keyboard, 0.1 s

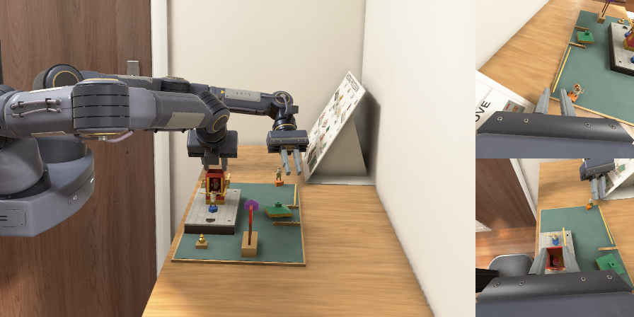R -49 427 1541, 4 71 70, 100 0 -6, 31. L 157 504 1776, 14 66 -74, -98 0 -18, 20. Base. Camera 550, 0 26 97, 100 -1 0

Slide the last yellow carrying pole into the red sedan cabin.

L> d1 f4 s5
